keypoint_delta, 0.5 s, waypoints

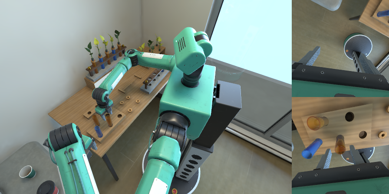R -257 846 581, 0 100 0, 56 0 83, 52. L -240 630 211, 0 100 0, 35 0 94, 110. Base. Camera 1852, 0 75 66, 100 0 0

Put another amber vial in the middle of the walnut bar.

R501529500499499499499499499 L500500500500500500500500500 B500500500
